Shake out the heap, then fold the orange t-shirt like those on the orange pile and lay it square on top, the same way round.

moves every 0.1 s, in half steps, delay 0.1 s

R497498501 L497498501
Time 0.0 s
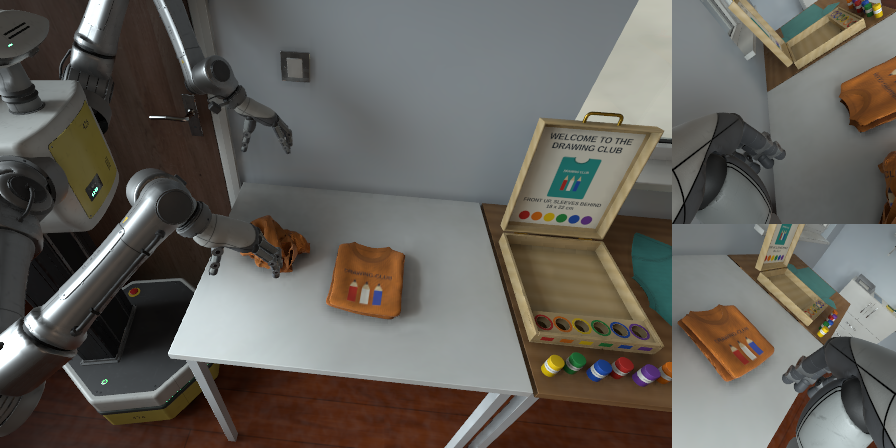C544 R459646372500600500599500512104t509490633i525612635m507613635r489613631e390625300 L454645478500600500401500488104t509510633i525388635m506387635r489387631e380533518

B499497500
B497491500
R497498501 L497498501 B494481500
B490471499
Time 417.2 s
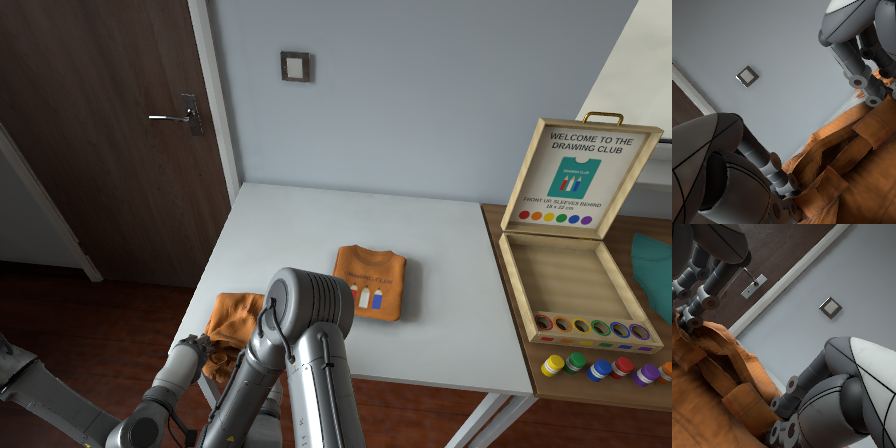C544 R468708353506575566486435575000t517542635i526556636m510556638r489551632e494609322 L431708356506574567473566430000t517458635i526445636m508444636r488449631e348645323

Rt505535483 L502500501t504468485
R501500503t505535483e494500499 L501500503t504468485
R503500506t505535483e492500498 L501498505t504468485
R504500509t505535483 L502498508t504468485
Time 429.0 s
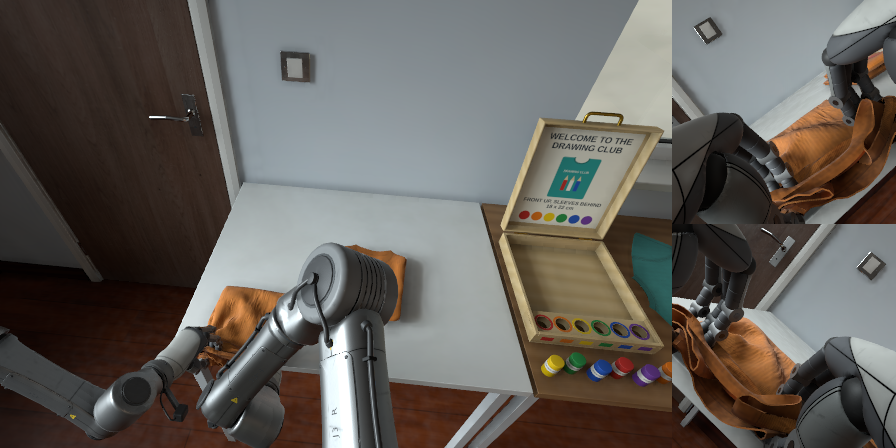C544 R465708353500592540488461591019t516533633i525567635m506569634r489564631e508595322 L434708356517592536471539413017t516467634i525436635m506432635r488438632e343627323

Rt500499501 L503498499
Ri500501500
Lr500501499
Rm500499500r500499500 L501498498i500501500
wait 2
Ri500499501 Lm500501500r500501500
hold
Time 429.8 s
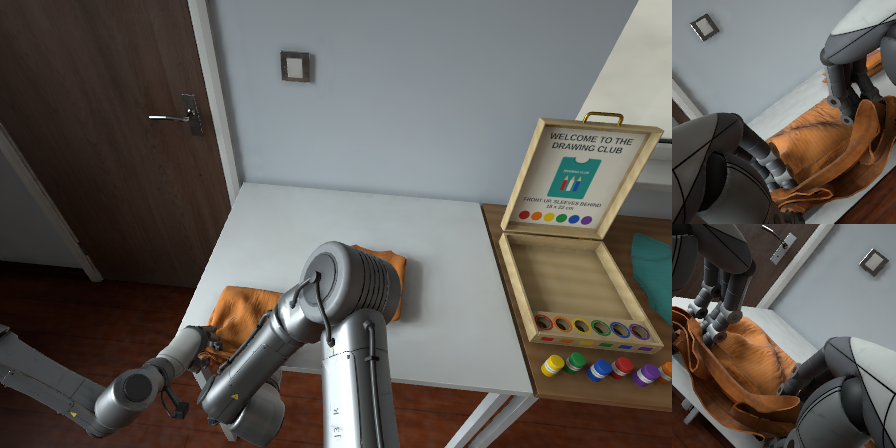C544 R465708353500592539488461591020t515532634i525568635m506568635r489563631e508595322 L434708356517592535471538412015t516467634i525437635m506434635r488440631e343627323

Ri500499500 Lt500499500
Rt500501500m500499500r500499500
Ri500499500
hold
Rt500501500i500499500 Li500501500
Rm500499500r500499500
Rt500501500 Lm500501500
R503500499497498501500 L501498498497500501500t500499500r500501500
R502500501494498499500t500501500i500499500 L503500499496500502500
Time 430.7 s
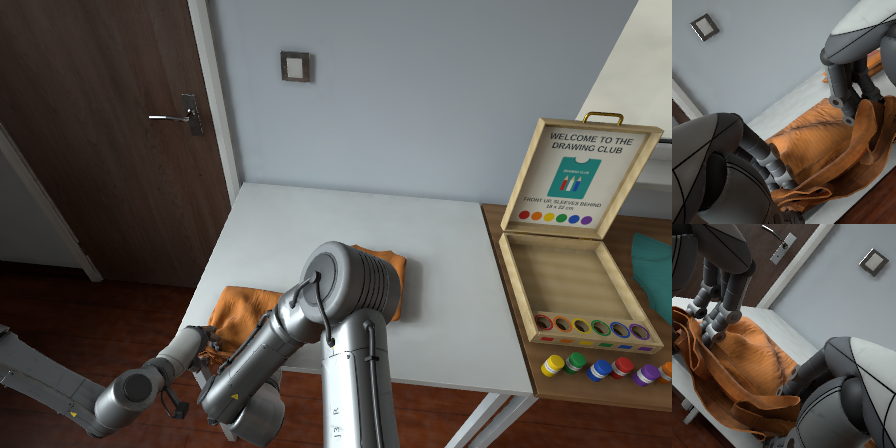C544 R465708353500592539488462592017t516533634i525566635m506567635r489561631e508595322 L434708356517592535471538412013t516466634i525438635m506435635r488441631e343627323

R502500504491500499500 L503500502494498503500
R502500504487500502500r500499500 L503500502492498505500m500501500
R502502504486500501500t500501500m500499500 L503500502490498506500t500499500
R502502504486500501500 L503502502490498506500i500501500
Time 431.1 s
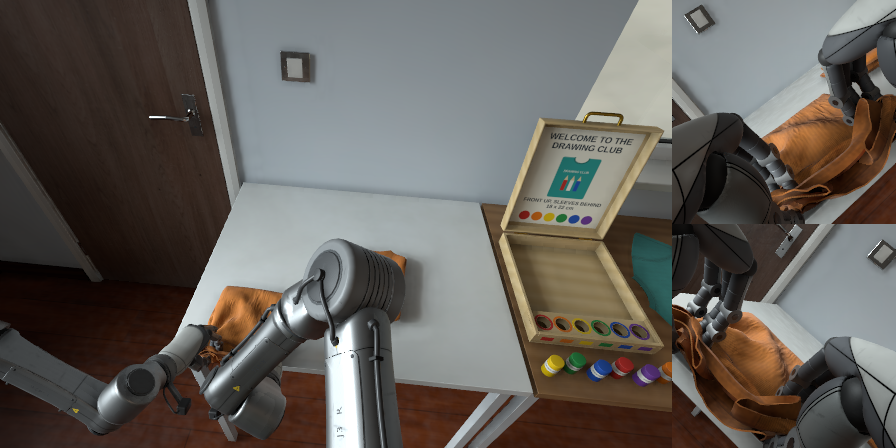C544 R465708354499594533487467594016t516534634i525566635m506566635r489561631e509593321 L434708356515594531471534410012t516465634i525438635m506435635r488442631e344626324

R502500504487500502500 L502502504492498505500r500501500
R502500501490500501500t500501500i500499500 L502500501495500504500
R502500501m500499500 Lt500499500m500501500
Rr500499500
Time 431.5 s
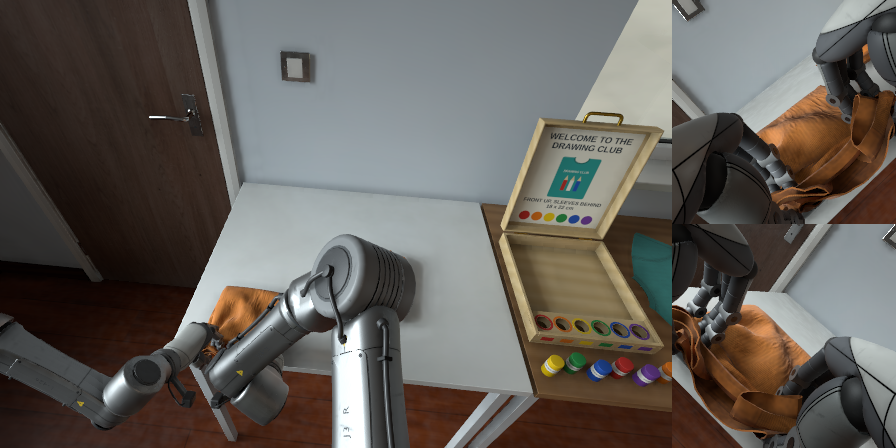C544 R465709354499597524487476596015t516534635i525565635m506566635r489560631e511591321 L435709357511596525471527408011t516465635i525439635m506436635r488443631e346623325

Rt500502500 Lr500501500
Ri500499500 Lt500498499i500501500
Rm500499500
Rt500502499r500499500 Lm500501500
Ri500499500 Lt500499500
Rm500499500 L501500498
Rt500502500
hold
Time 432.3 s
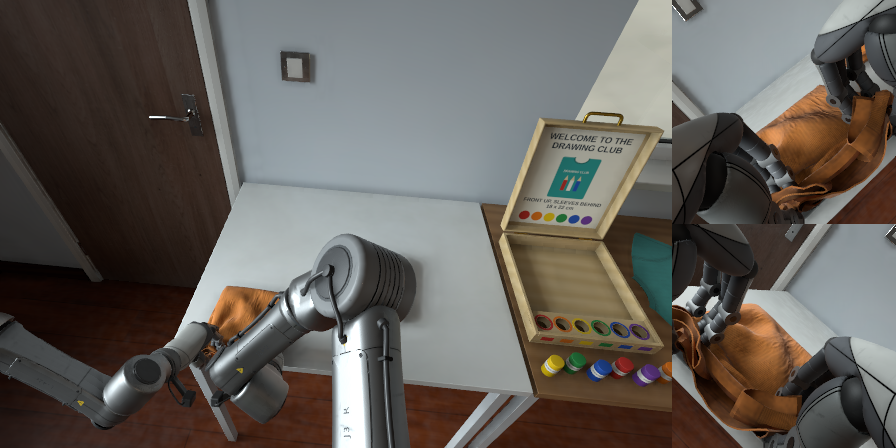C544 R466709354499597524487476596013t516535635i525564636m506564636r489558631e512591321 L435709357511596525471527408010t516465634i525440635m506436635r488443631e346623325

hold
Rr500499500
Ri500498500m500498500
hold
Rt500503499
Rr500499500
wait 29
R500500500t501505499i500497499m500498499 L502498501t500496499i500502499
R501500503t501514496i499492497m500495498 L503498502t501487496i499507497m500504498
R501500503t503525491i498486494m500492496 L502498504t502476491i498512495m500507497
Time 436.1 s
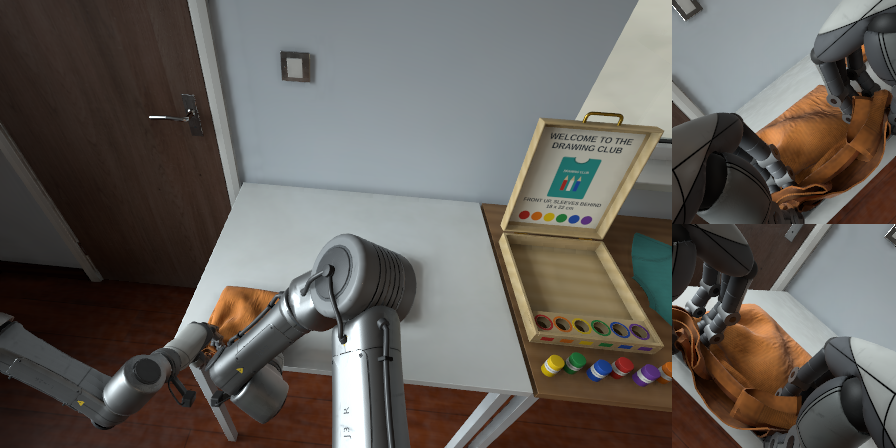C544 R465709355499597524487476596012t516536634i525563636m506564636r489557631e511591321 L435709357511596525471527408010t516464634i525440635m506437635r488443631e346623325

R501500503t504531487i497483493m500490496 L502500504t503471487i497515493m500509496
R501500503t503529487 L502500504t503473488i497515494
R501500503t503527488 Lt503474489
Rt503527488i497483493r500499500 Lt503474489r500501500
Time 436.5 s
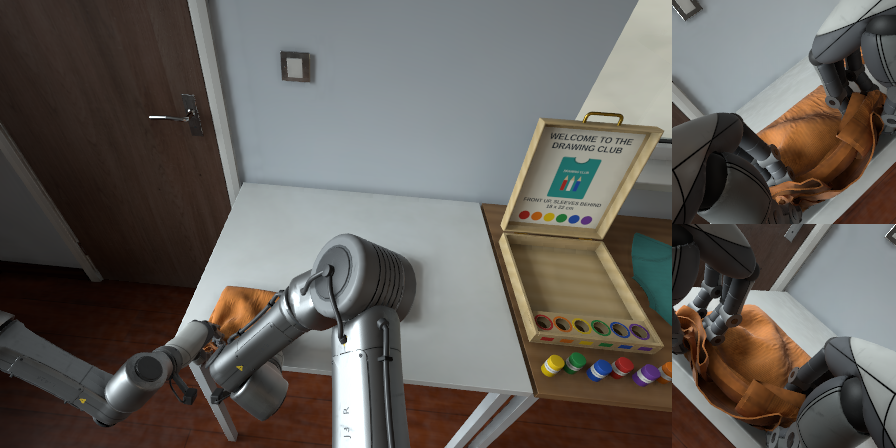C544 R465709356499597524487476596004t517542633i525562635m507562635r489557632e511591320 L435709358511596525471527408003t517459633i525442635m507438635r488443631e346623326

R502502501t503527488 Lt503473488i497516493m499509496r500502500
Rt503528488i498482493m499490496 Lt503473488
Rt503528488i498482493 Lt503473488m499510496
Rt503528487r500498500 Lt503473488
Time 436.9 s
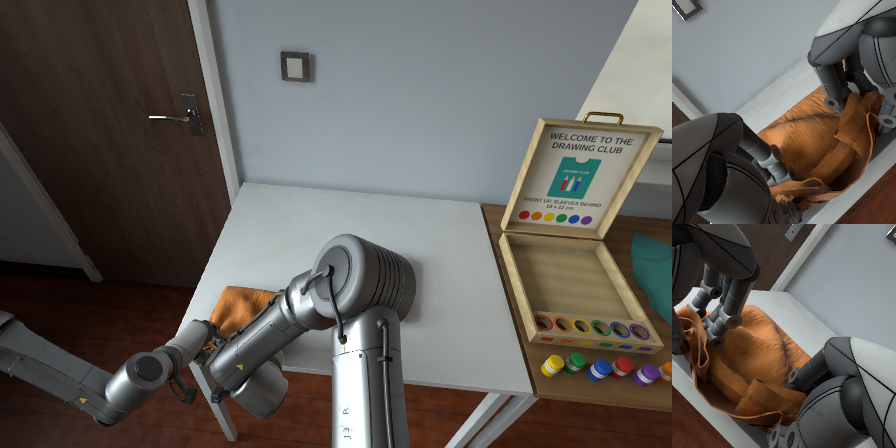C544 R465709356499597524487476596004t517542634i525561635m507562636r489557632e511591321 L435709358511596525471527408002t517459633i526442635m507438635r488444631e346623325

Rt503529487i496482493m499489495 Lt503473488
Rt503529487 Lt503472488r500501500
Rt503529487i497481492r500498499 Lt503472488
Rt503529487 Lt503472488i495516493
Rt503529487 Lt503472487i495517493r500502500
Rt503529487 Lt503472487
Rt503529486 Lt503472487m499510496
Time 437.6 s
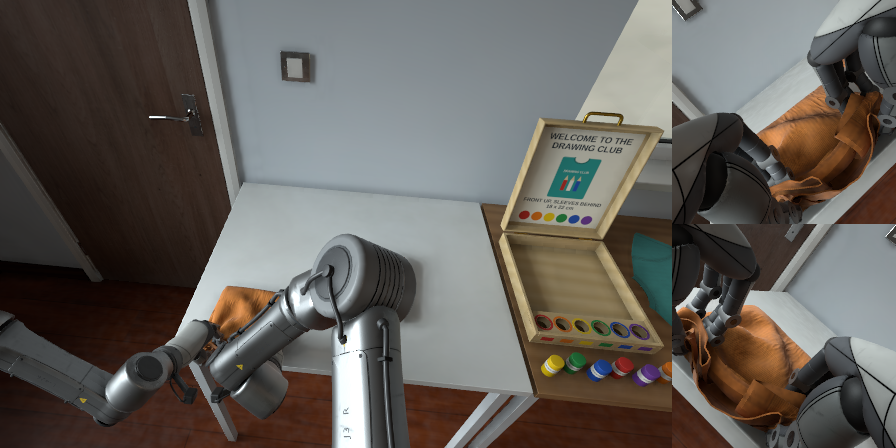C544 R465709356499597524487476596004t517542634i524561636m506561636r489555632e511591321 L435709358511596525471527408002t517458633i524441635m507438635r488445632e346623326

Rt503529486 Lt503472487i498518492
Rt503529487 Lt503472487m499510496
Rt503529487 Lt503471487m500511496
Rt503529487 Lt503471487
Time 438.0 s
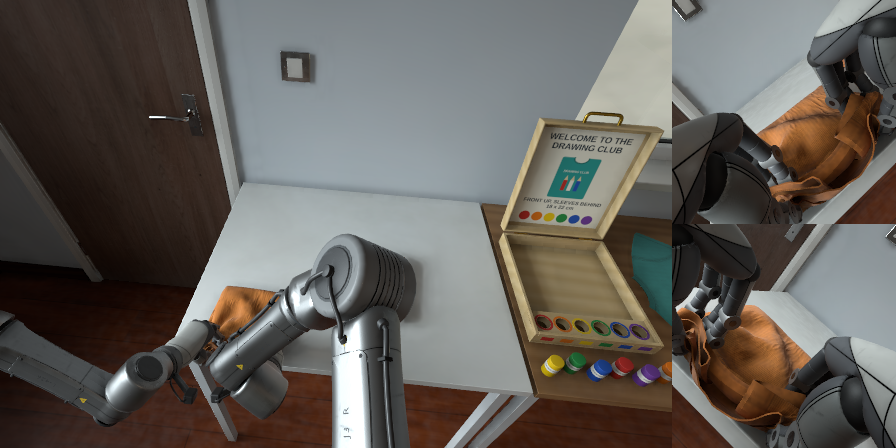C544 R465709356499597524487476596004t517542634i524561636m506561636r489555632e511591321 L435709358511596525471527408001t517458633i528443635m507438636r488446632e346623326

Rt503529486m500489495 Lt503471487m500511495r500502499
Rt503529486 Lt503471487i493517493
Rt503529486 Lt503471487
Rt503529487 Lt503471487m499511495
Rt503529487 Lt503470487i496518492m499511495
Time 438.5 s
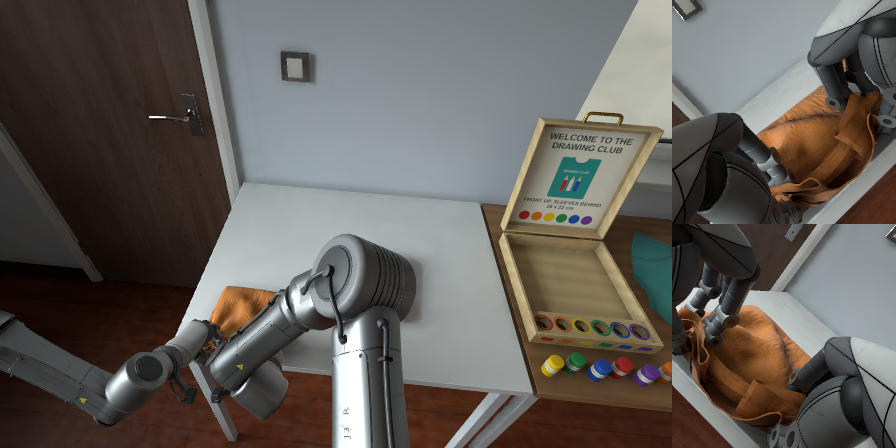C544 R465709356499597524487476596004t517542634i524561636m507561636r489555632e511591321 L435709358511596525471527408002t517459634i525442636m507439636r488446632e346623326

Rt503529487 Lt503470486i497519491
Rt503529487 Lt503470486
Rt503529487 Lt503470486
Rt503529486 Lt503470486
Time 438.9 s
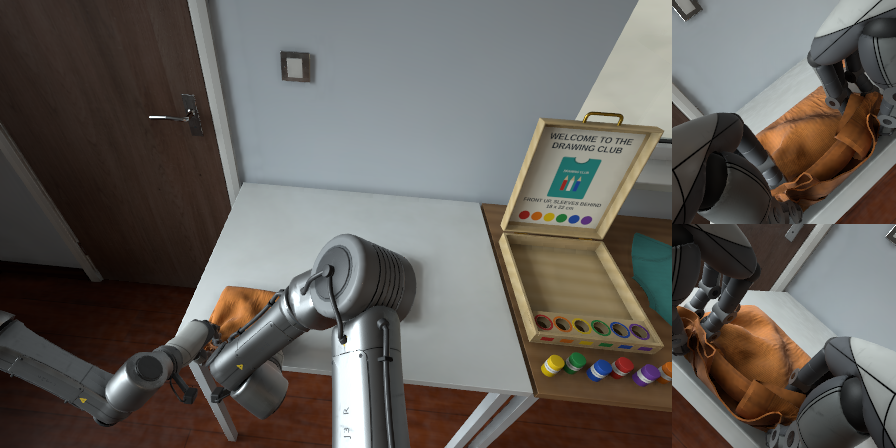C544 R465709356499597524487476596004t517542634i524561636m507561636r489555632e512591321 L435709358511596525471528408001t517458634i518441636m507440635r488447631e346623326

Rt503529486 Lt503470486
Rt503529487 Lt503470486
Rt503529487 Lt503470486
Rt503529487 Lt503470486
Rt503529487 Lt503470486
Rt503529486 Lt503470486
Rt503529486 Lt503470486
Rt503529487 Lt503470486
Rt503529487 Lt503470486
Rt503529487 Lt503470486
Rt503529487 Lt503470486
Rt503529486 Lt503470486
Rt503529486 Lt503470486
Rt503529487 Lt503470486
Rt503529487 Lt503470486
Rt503529487 Lt503470486
Rt503529487 Lt503470486
Rt503529486 Lt503470486
Rt503529486 Lt503470486
Rt503529487 Lt503470486
Rt503529487 Lt503470486
Rt503529487 Lt503470486
Rt503529487 Lt503470486
Rt503529486 Lt503470486
Rt503529486 Lt503470486
Rt503529487 Lt503470486
Rt503529487 Lt503470486
Rt503529487 Lt503470486
Rt503529487 Lt503470486
Rt503529486 Lt503470486
Rt503529486 Lt503470486
Rt503529487 Lt503470486
Rt503529487 Lt503470486
Rt503529487 Lt503470486
R503500499t503529487 L501500498t503470486
R503494499t503529486 L502494501497498501500t503470486
R503486499499500502500t503529486 L502484501t503470486e502482504
R504474500499498502500t503529487 L502472501497498501500t503470486e501470503
R503462502499498502500t503529487 L500462500496498500500t503470486e497462498
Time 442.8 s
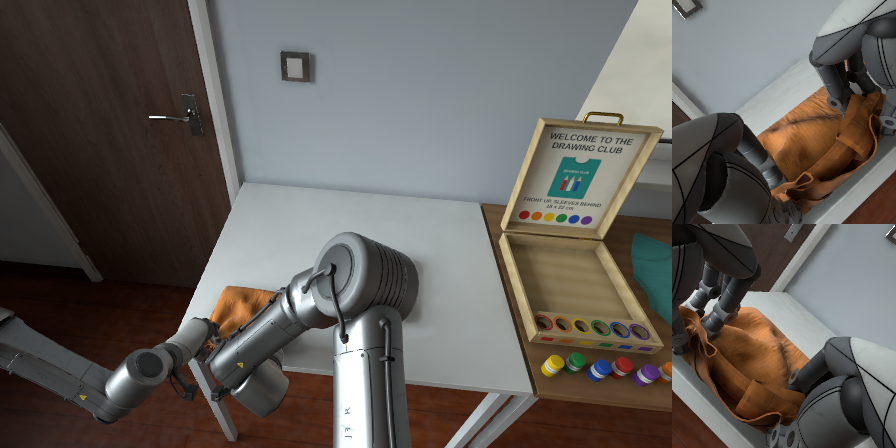C544 R465706356498597523487476596003t517542633i524562636m507561636r489555632e513588320 L435706359510597524472526408001t517458634i518441636m507441635r488447631e346620326

R502450501499498502500t503529487 L502450501496498500500t503470487
R502446501498498503500t503529487 L501446503495498501500t503470487
R502442504496500502500t503529487 L501442505495500501500t503470487
R502442504495500501500t503529487 L504442505495500501500t503470486e495444492
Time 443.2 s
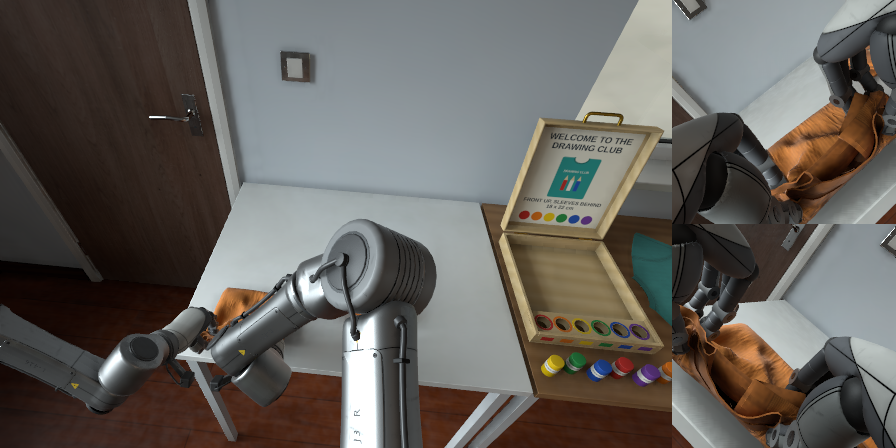C544 R466696357496598522486478597003t517542634i524562636m507561636r489555632e516579316 L435696360510597520473522406001t517458634i518441636m507441635r488447631e345611324

R502442504496500500500t503529487 L502442504495500501500t503470486r500501500e501446491
R502442504496500500500t503529487 L502442504495500501500t503470486e497448489
R502444504493502500500t503529487i498480492 L502442504496502500500t503470486e499450486
R503444502493502500500t503529487 L502442504496502500500t503470486e497450485
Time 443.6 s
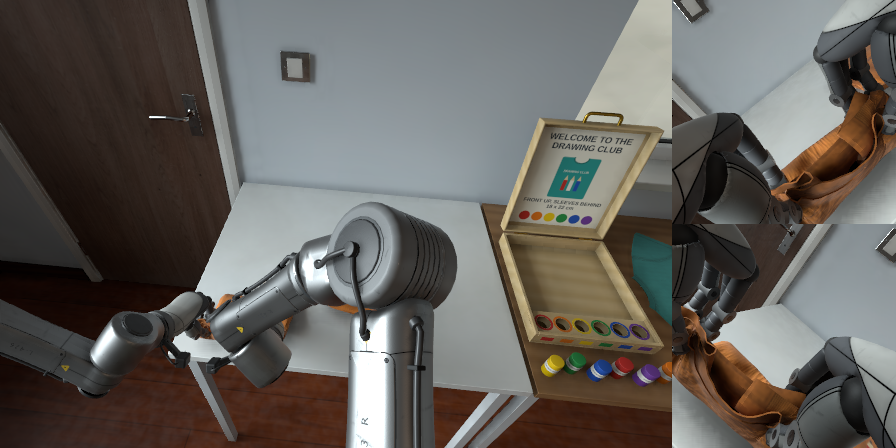C544 R466686358496598519486481597003t517542634i524562636m507561636r489555631e516570312 L435686360510598516472519406001t517458634i518441636m507441635r488448631e344602322

R505444503493500500500t503529487 L502444504493500500500t503470486
R504442500493500500500t503529486r500498500e493448464 L502442504493500500500t503470486
R504442500493500500500t503530486m499488495 L502442501492500502500t503470486
R503442502493502500500t503530486 L502442501492500502500t503470486
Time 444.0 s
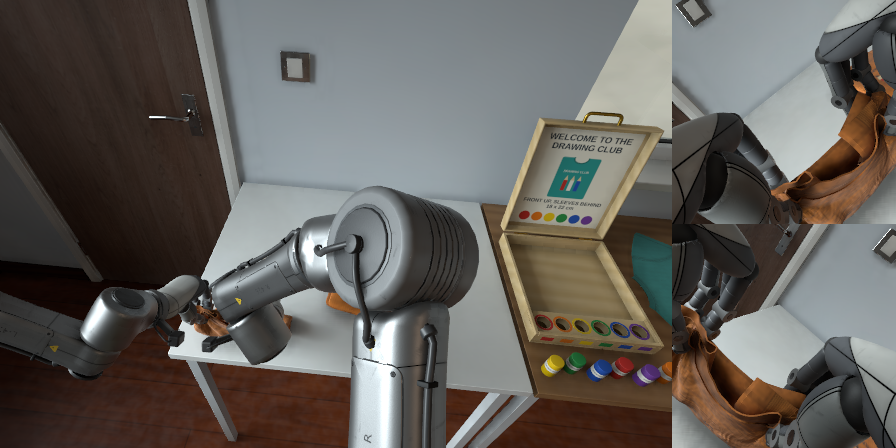C544 R466673359496599513487486598003t517542634i526561636m507561636r489555632e516556302 L435673361510599511471513405001t517458634i518441636m507441635r488448631e343589318

R502442501493502500500t503530486e505462468 L502442501493500500500t503470486
R503444499492500502500t503530486e524474475 L503442499493502500500t503470486
R504444498492500502500t503530486e543484481 L504442498493502500500t503470486
R506444497492500502500t504530486e553492485 L504442498494500503500t503470486
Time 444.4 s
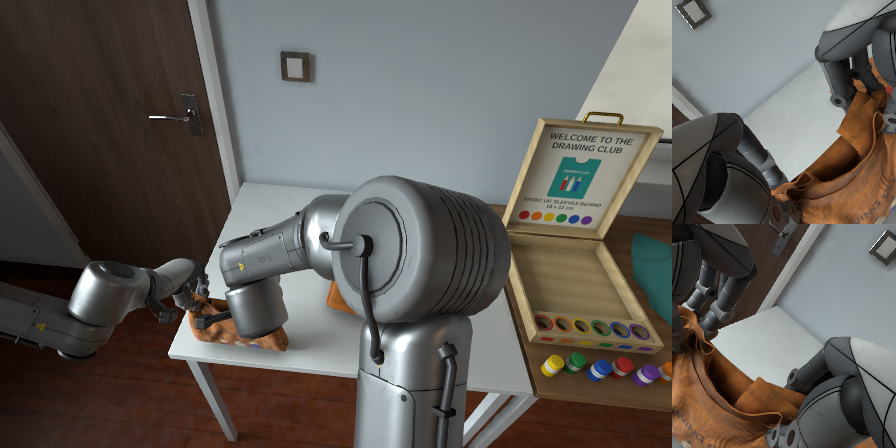C544 R466663359496600508488491599003t517542634i526561636m507561636r489554632e518550297 L435663362510599506471508405001t517458634i518441636m507441635r488448631e343582314

R505448496493500500500t504530486e549496487 L505446496495500501500t503470486
R504454493493500500500t504530486e537496489 L504454493495500501500t503470486
R501464494t504530486 L501464494t503470486
R501476494497498501500t504530486 L500474496497500501500t503470486
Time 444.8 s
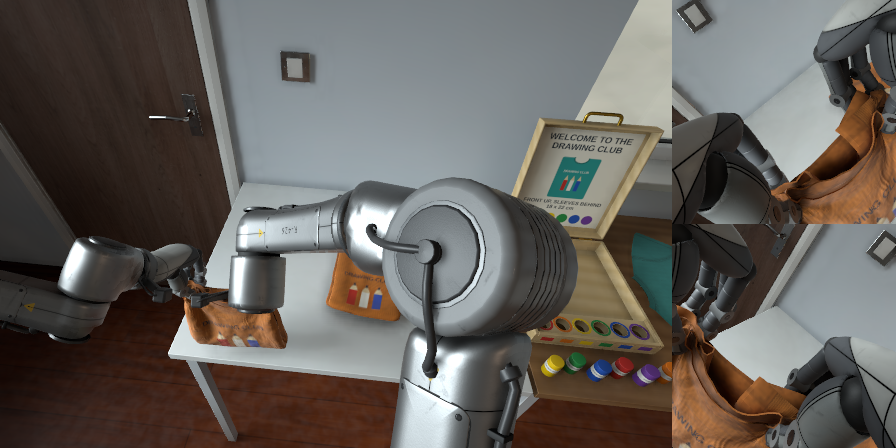C544 R467653358495600504488496599003t517542634i526561636m507561636r489554632e526548293 L436653361509600502470504405001t517458634i518441636m507441635r488448631e343573309

R501488494497498501500t504530486 L500486496t503470486
Rt504530486 Lt503470486
Rt504530486 Lt503470486
Rt504530486 Lt503470486
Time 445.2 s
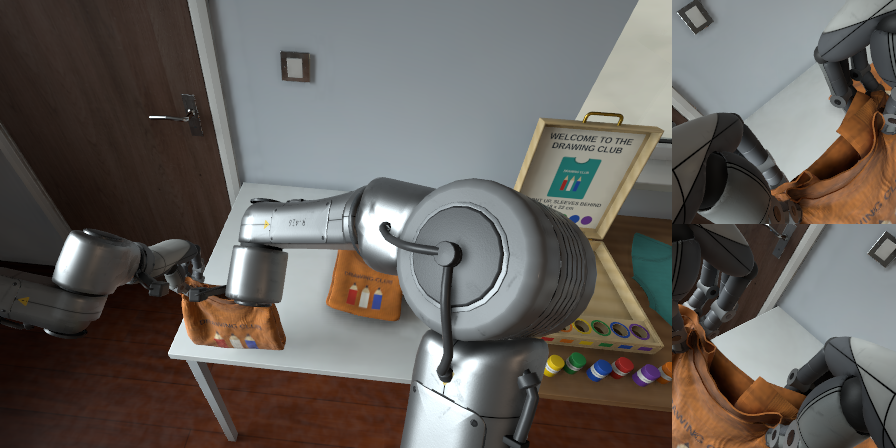C544 R467651358495600502488497599003t517542634i526561636m507561636r489554632e529547292 L436650360509600501470503405001t517458634i518441636m507441635r488448631e343571308

Rt504530486 Lt503470486
Rt504530486 Lt503470486
R504498498t504530486 Lt503470486
Rt504530486 Lt503470486
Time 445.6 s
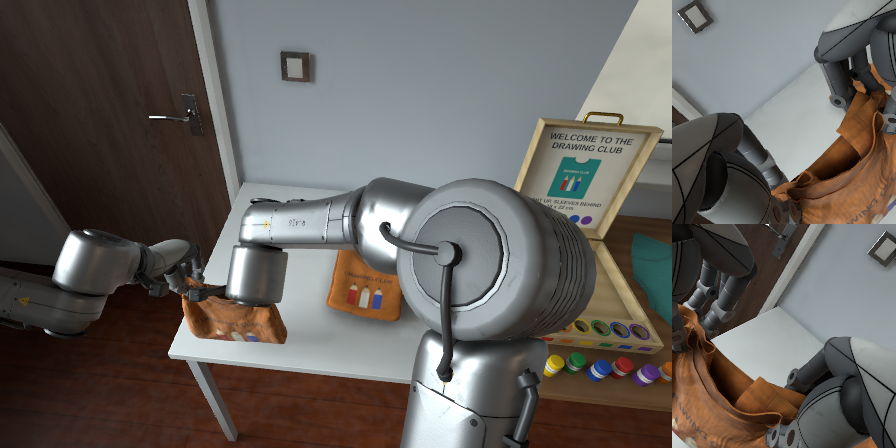C544 R467651358495600502488497599003t517542634i526561636m507561636r489554632e529547292 L436650360509600501470503405001t517458634i518441636m507441635r488448631e343571308

Rt504530486 Lt503470486
Rt504530486 Lt503470486
Rt504530486 Lt503470486
Rt504530486 Lt503470486
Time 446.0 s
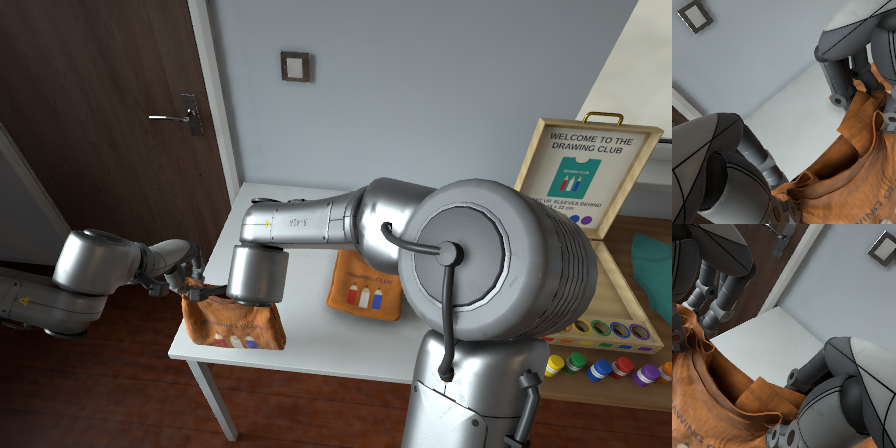C544 R467651358495600502488497599003t517542634i526561636m507561636r489554632e529547292 L436650360509600501470503405001t517458634i518441636m507441635r488448631e343571308

Rt504530486 Lt503470486
Rt504530486 Lt503470486
Rt504530486 Lt503470486
Rt504530486 Lt503470486
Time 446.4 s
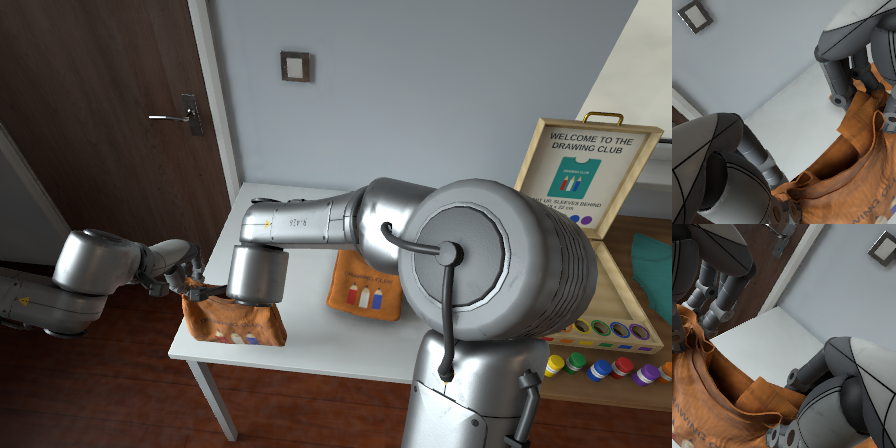C544 R467651358495600502488497599003t517542634i526561636m507561636r489554632e529547292 L436650360509600501470503405001t517458634i518441636m507441635r488448631e343571308

Rt504530486 Lt503470486
Rt504530486 Lt503470486
Rt504530486 Lt503470486
Rt504530486 Lt503470486
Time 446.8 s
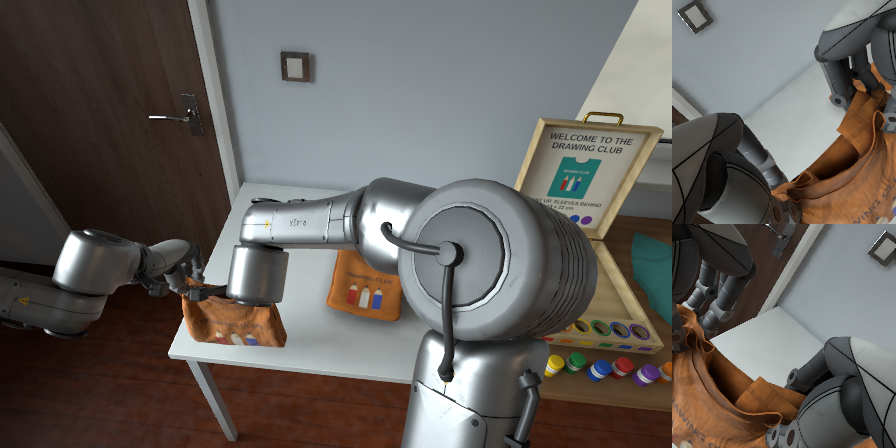C544 R467651358495600502488497599003t517542634i526561636m507561636r489554632e529547292 L436650360509600501470503405001t517458634i518441636m507441635r488448631e343571308

Rt504530486 Lt503470486
Rt504530486 Lt503470486
Rt504530486 Lt503470486
Rt504530486 Lt503470486
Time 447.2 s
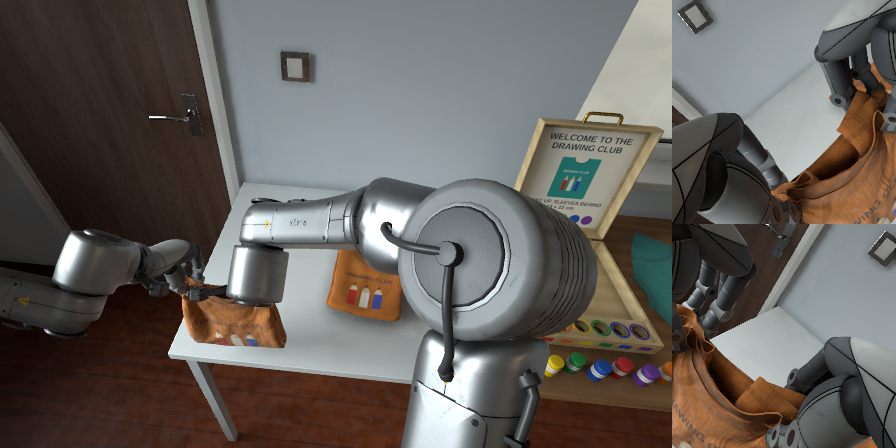C544 R467651358495600502488497599003t517542634i526561636m507561636r489554632e529547292 L436650360509600501470503405001t517458634i518441636m507441635r488448631e343571308

Rt504530486 Lt503470486
R504498493t504530486 L503498495499500502500t503470486
R507498488497502501500t504530486 L506498490497500501500t503470486
R512498479t504530486 L511498481495500501500t503470486
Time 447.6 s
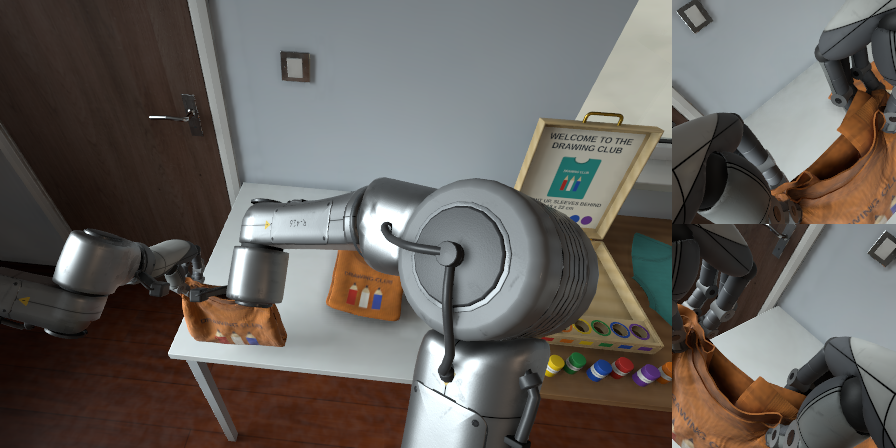C544 R467651357495600502488498599003t517542634i526561636m507561636r489554632e530547292 L436651360509600500470502404001t517458634i518441636m507441635r488448631e344570308

R516500470495502501500t504530486 L516498472495502501500t503470486
R518500462492504502500t504530486 L520500466492502502500t503470486e519484504
R522500455490504501500t504530486 L523500460490504501500t503470486e524480503
R524500451488504500500t504530486 L525500457489504503500t503470486
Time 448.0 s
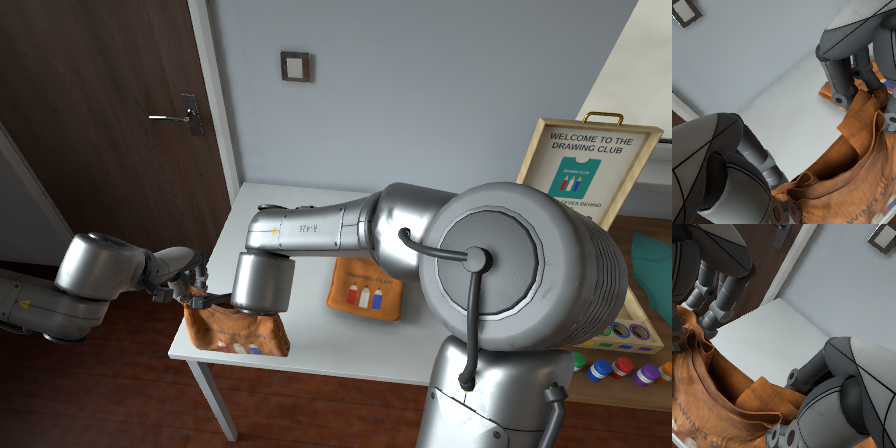C544 R470651351494600498490502600003t517542634i526561636m507561636r489554632e533546290 L439651354508600495469498405001t517458634i518441636m507441635r488448631e346569308

R525500450488504500500t504530486 L525498454489504503500t503470486
R525500450487504502500t504530486 L525500454489504503500t503470486m499510496
R525500450487504502500t504530486e532500484 L525500454487504502500t503470486
R524502451487504502500t504530486e530500485 L525500454487504502500t503470486
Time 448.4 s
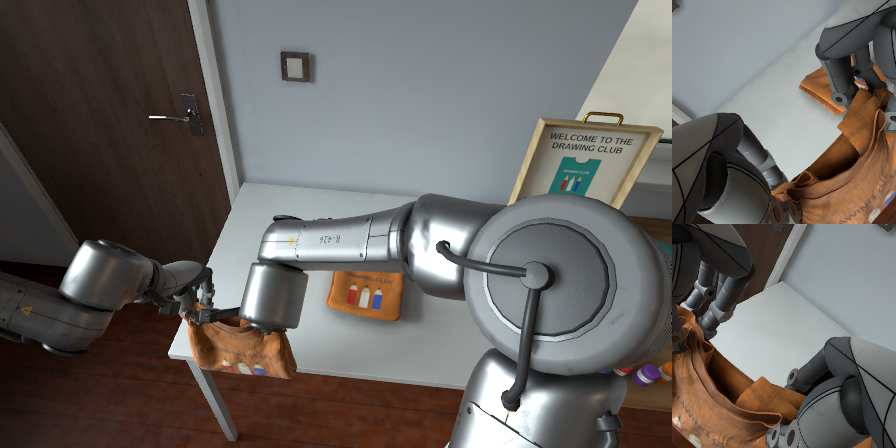C544 R475651341493599490493510599003t517542634i526560636m507561636r489554632e539545286 L444651345506599487467490406001t517458634i518441636m506441635r488448631e350565309

R524500451488504500500t504530486 L525500454490504501500t503470486
R525502450488504500500t504531486 L525500454490504501500t503470486
R525500450487504502500t504531486 L525500454487504502500t503470486
R523500453489504503500t504531486 L525500457487504502500t503470486
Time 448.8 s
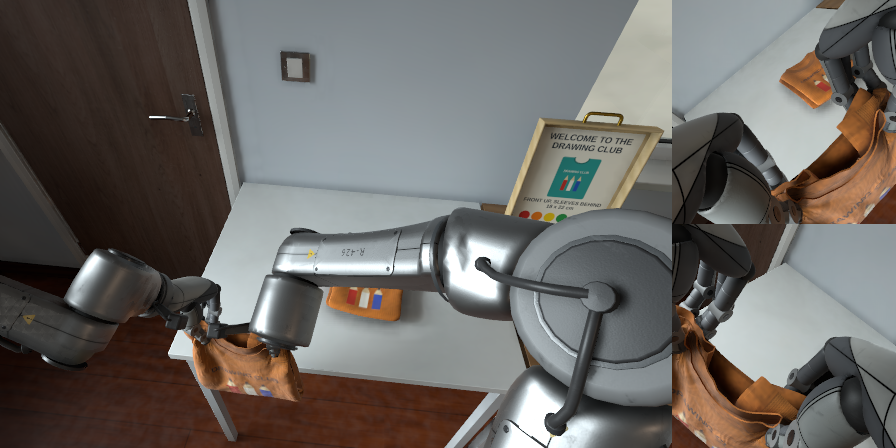C544 R480652329491598481496519598003t517542634i526560636m507561636r489554632e547545281 L449652334504597478464481409001t517458634i518441636m506441635r488448631e356561310

R521500457490504501500t504531486i496481492 L522500462490504501500t504470486
R517502463491502499500t504531486e533514496 L517500468492502502500t504470486
R511500474493502500500t504531486r500498499e532520500 L511500477495502501500t504470486
R507500483t504531486e526518504 L507500483t504470486
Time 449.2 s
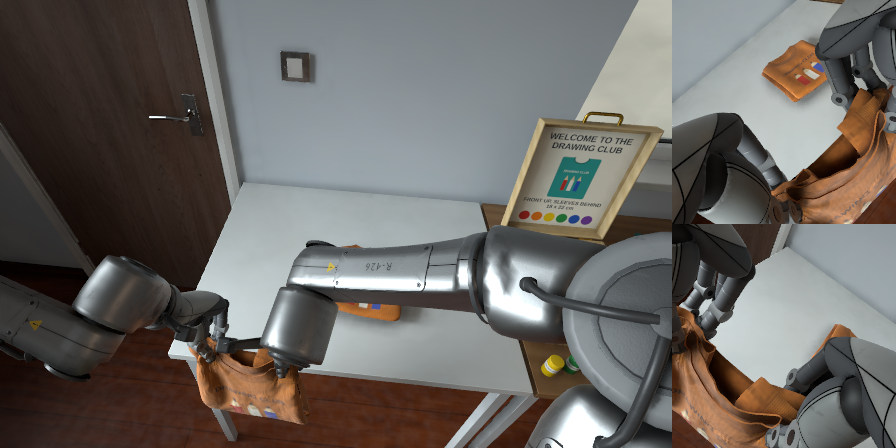C544 R483652322490597476498524597003t517541634i527560636m507561636r489554632e552545279 L453652328503596472463475411001t517458634i518441636m506441635r488448631e359560310

Rt504531485m499488494e512510503 Lt504470486
R500500496t504531485 L500498496498500499500t504470486
Rt504531485 Lt504470486
R499498497t504531486 Lt504470486
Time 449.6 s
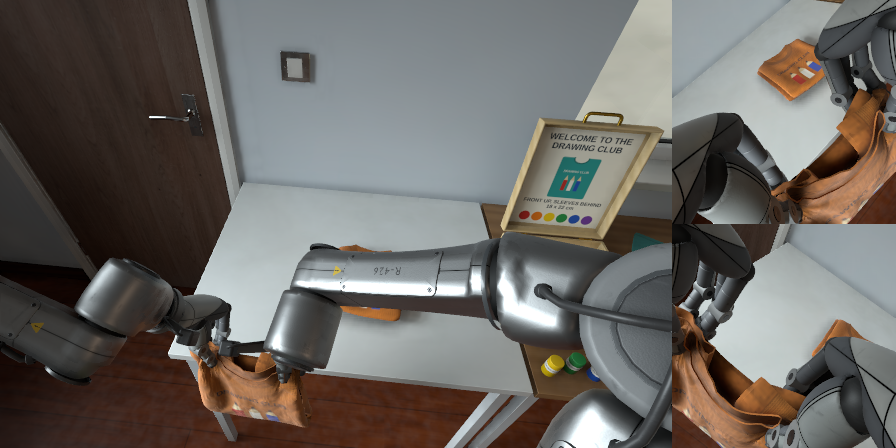C544 R484652321490596475499525597003t517541634i527560636m507561636r489554632e555547279 L454652327503596471462474411001t517458634i518441636m506441635r488448631e361559310

Rt504531486 Lt504470486
Rt504531486 Lt504470486
Rt504531486 Lt504470486
Rt504531486 Lt504470486
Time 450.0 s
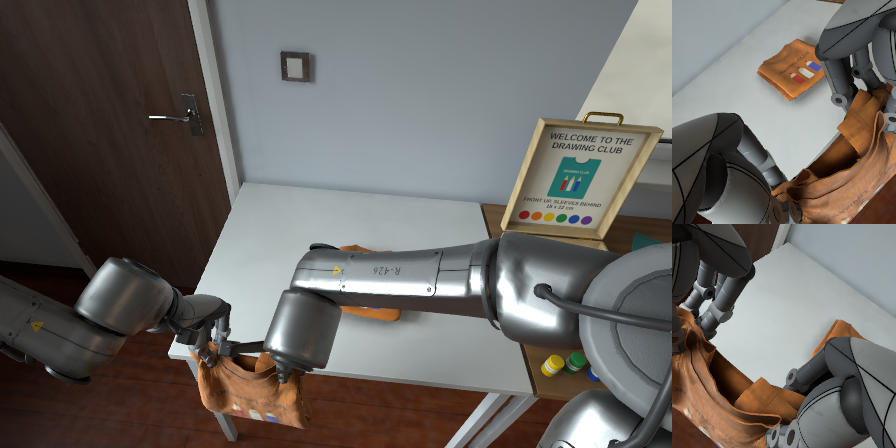C544 R484652321490596475498525597003t517541634i527560636m507561636r489554632e555547278 L454652327503596471462474411001t517458634i518441636m506441635r488448631e360559310

R498498499t504531486 Lt504470486
Rt504531486 Lt504470486
R499498497t504531486 Lt504470486
Rt504531486 Lt504470486
Rt504531486 Lt504470486
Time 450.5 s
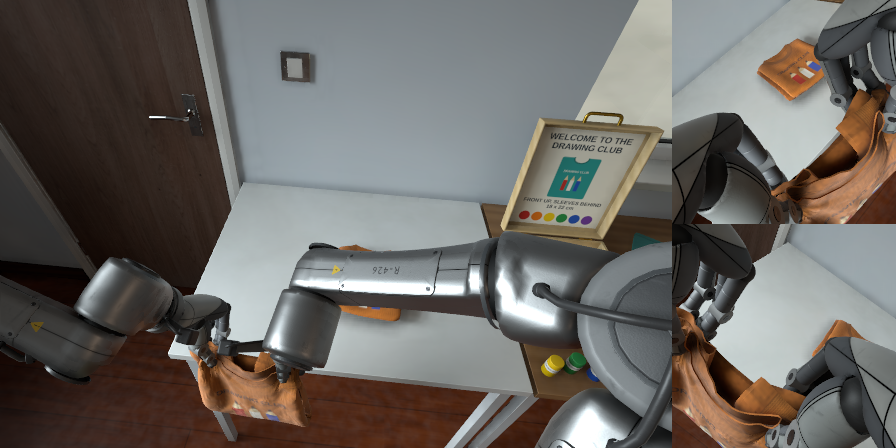C544 R484652321490596475499525597003t517541634i527560636m507561636r489554632e555547279 L453652327503596471462474411001t517458634i518441636m506441635r488448631e360559310

Rt504531486 Lt504470486 B504497500
Rt504531486 Lt504470486 B511490500
Rt504531486 Lt504470486 B520481500
Rt504531486 Lt504470486 B529473499
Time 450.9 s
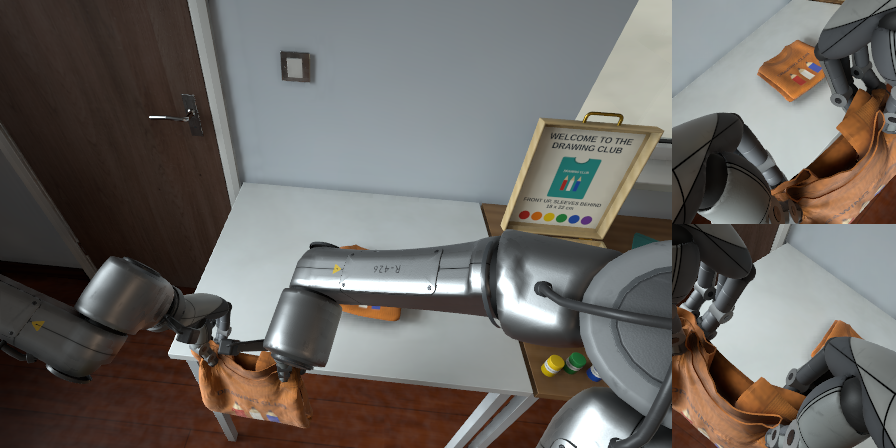C544 R486651323490596475499525597003t517541634i527560636m507561636r489554632e559547282 L455652329504596471462475411001t517458634i518441636m506441635r488448631e365559314

Rt504531486 Lt504470486 B537466499
Rt504531486 Lt504470486 B543461499
Rt504531486 Lt504470486 B548457499
Rt504531486 Lt504470486 B550455499
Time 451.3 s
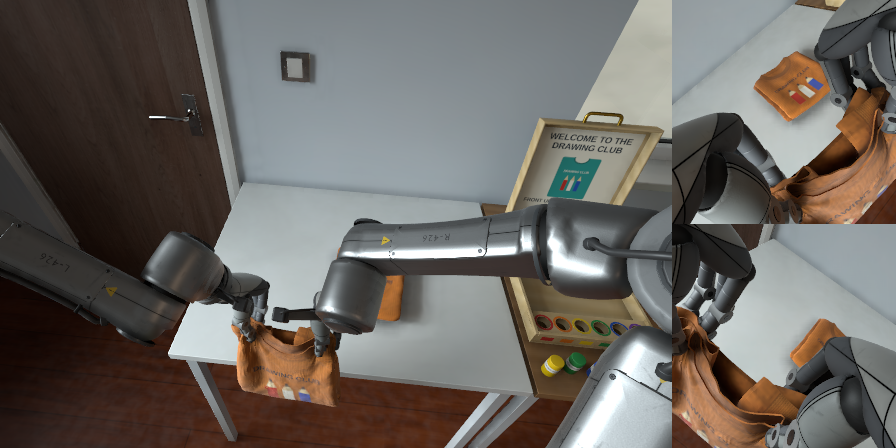C544 R504652337490596475499525597003t517541634i527560636m507561636r489554632e577547297 L473652343503596471462474411001t517458634i518441636m506441635r488448631e383559329

Rt504531486 Lt504470486 B550455499
Rt504531486 Lt504470486 B548456499
Rt504531486 Lt504470486 B545459499
Rt504531486 Lt504470486 B540464499
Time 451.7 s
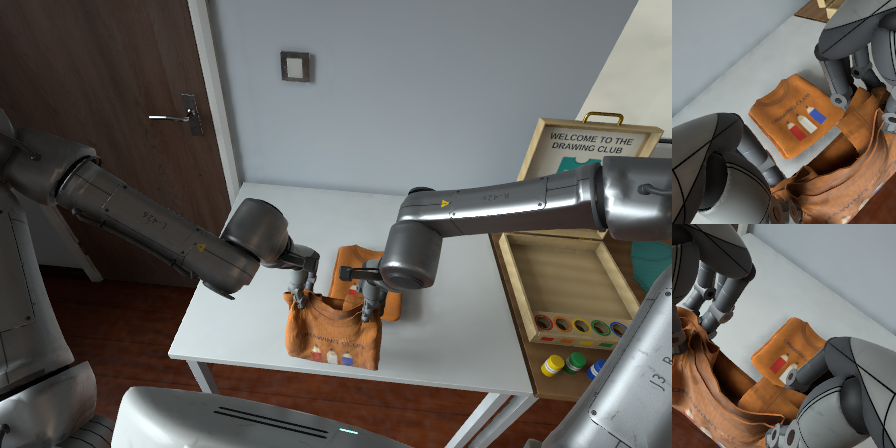C544 R525652355490596475499525597003t517541634i527560636m507561636r489554632e598547313 L495652361503596471462474411001t517458634i518441636m506441635r488448631e404559347

Rt504531486 Lt504470486 B533470499
Rt504531486 Lt504470486 B525477499
Rt504531486 Lt504470486 B515486500
Rt504531486 Lt504470486
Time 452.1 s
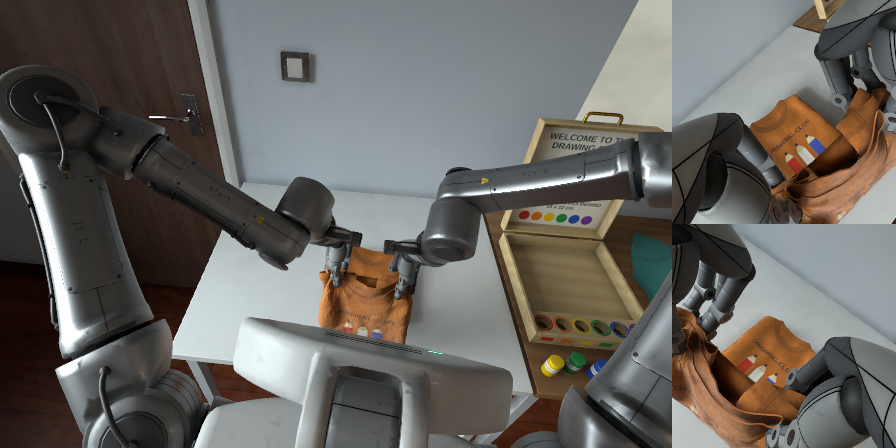C544 R539652366489596475499525597003t517541634i527560636m507561636r489554632e609547323 L509652372502596471461474412001t517458634i518441636m506441635r488448631e415559356

Rt504531486 Lt504470486
Rt504531486 Lt504470486
Rt504531486 Lt504470486
Rt504531486 Lt504470486
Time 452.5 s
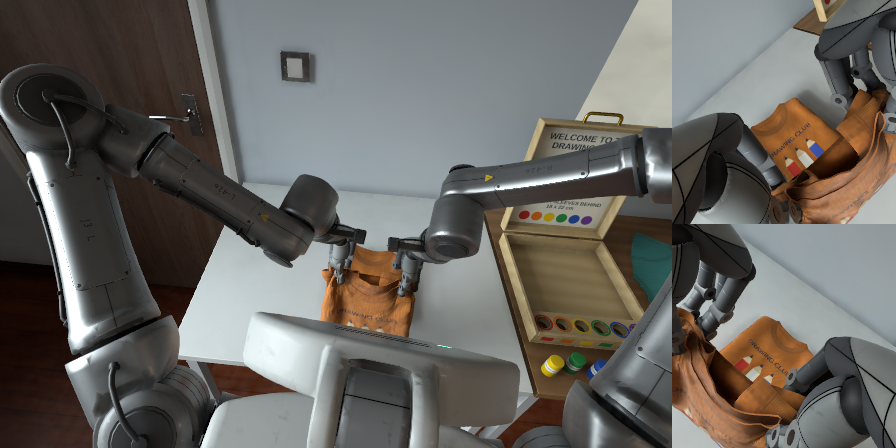C544 R538651365490596475499525597003t517541634i527560636m507561636r489554632e609547323 L508652371503596471461475411001t517458634i518441636m506441635r488448631e415559356

Rt504531486 Lt504470486
Rt504531486 Lt504470486
Rt504531486 Lt504470486
Rt504531486 Lt504470486
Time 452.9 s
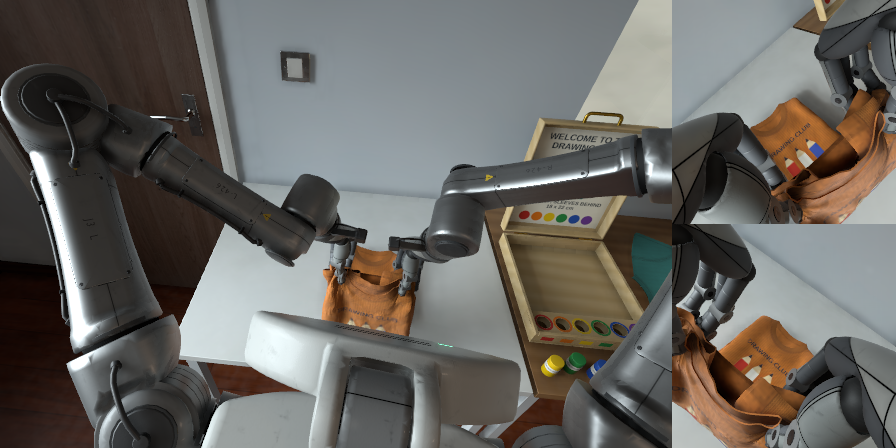C544 R539652366490596475499525597003t517541634i527560636m507561636r489554632e609547323 L509652372503596471461474411001t517458634i518441636m506441635r488448631e415559356

Rt504531486 Lt504470486
Rt504531486 Lt504470486
Rt504531486 Lt504470486
Rt504531486 Lt504470486
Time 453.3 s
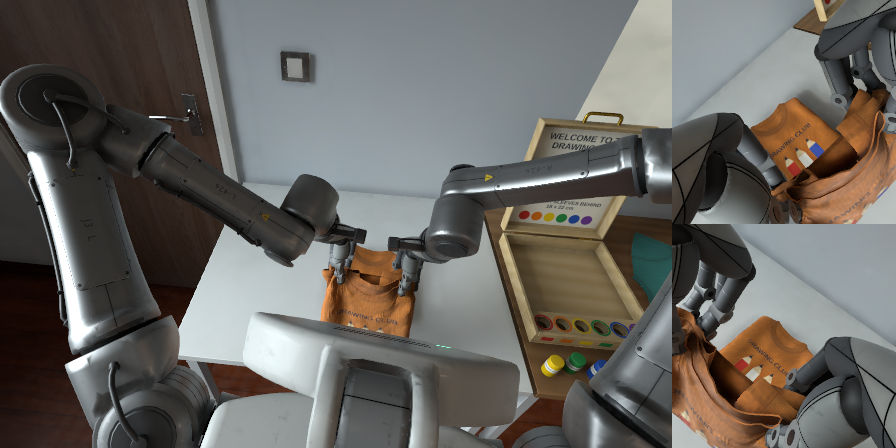C544 R539652366490596475499525597003t517541634i527560636m507561636r489554632e609547323 L508652372503596471461474411001t517458634i518441636m506441635r488448631e415559356

Rt504531486 Lt504470486
Rt504531486 Lt504470486
Rt504531486 Lt504470486
Rt504531486 Lt504470486
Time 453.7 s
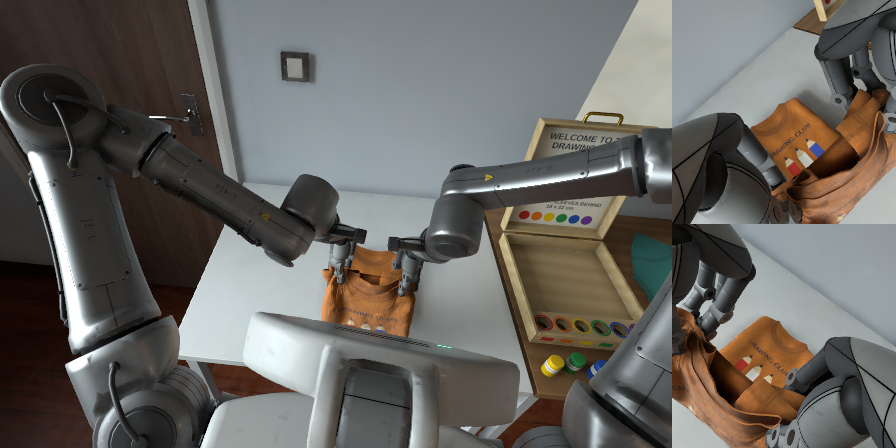C544 R539652366490596475499525597003t517541634i527560636m507561636r489554632e609547323 L508652372503596471461474411001t517458634i518441636m506441635r488448631e415559356

Rt504531486 Lt504470486
Rt504531486 Lt504470486
Rt504531486 Lt504470486
Rt504531486 Lt504470486
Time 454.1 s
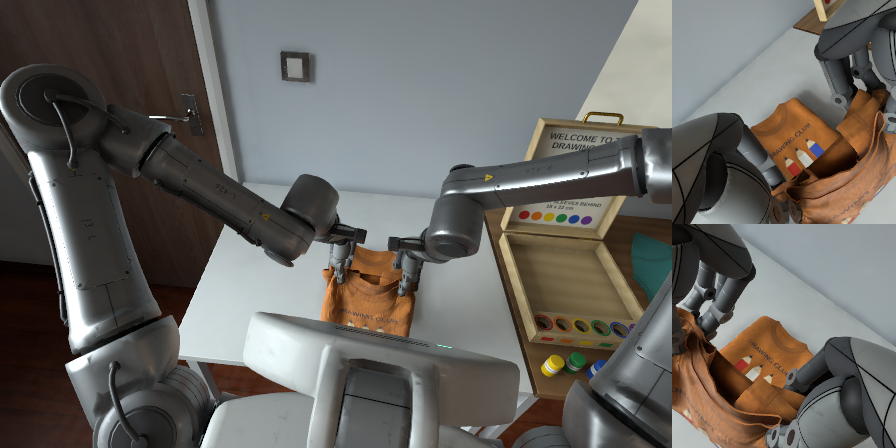C544 R539652366490596475499525597003t517541634i527560636m507561636r489554632e609547323 L508652372503596471461474411001t517458634i518441636m506441635r488448631e415559356

R498504499t504531486 L498504499t504470486
R497510501t504531486 L497510501t504470486
R496518507500498500500t504531486 L495518504t504470486
R496526511t504531486 L494524510t504470486
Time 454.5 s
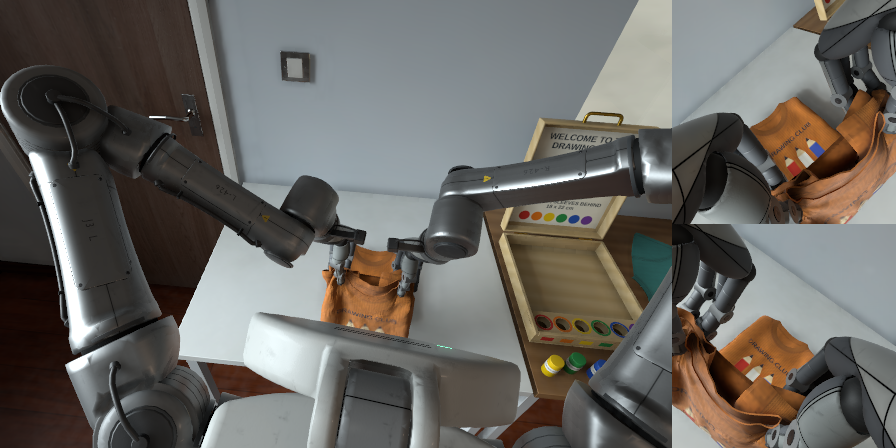C544 R539653366490596475499525597003t517541634i527560636m507561636r489554632e609548324 L508653372503596471461474411001t517458634i518441636m506441635r488448631e415560357

R498528520t504531486 L496528519t504470486
R500526528t504531486 L500526528t504470486
R504520537500498500500t504531486 L502522536t504470486
R506516541t504531486e499524525 L506516541t504470486
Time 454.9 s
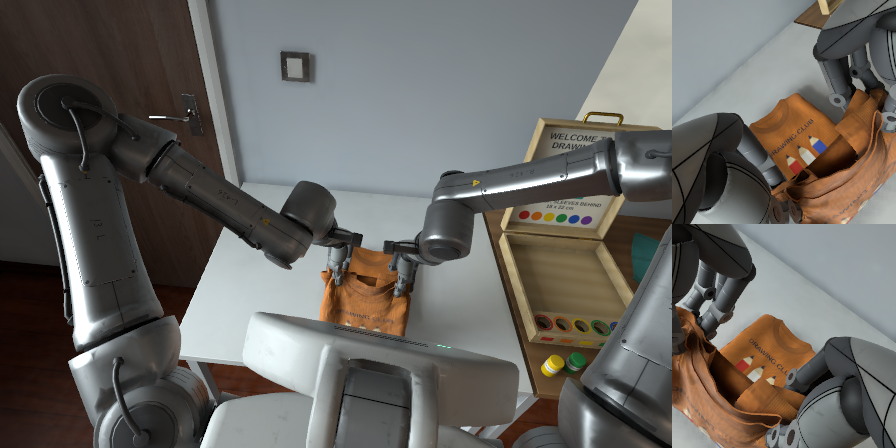C544 R538658370490596475498525597003t517541634i527560636m507561636r489554632e607551329 L508658376503596471461474412001t517458634i518441636m506441635r488448631e415564360

R508512542t504531486e501522522 L508512542t504470486
R509510540t504531486e501522522 L508510542t504470486
R509510540t504531486 L508510542t504470486
R508512542t504531486 L508510542t504470486
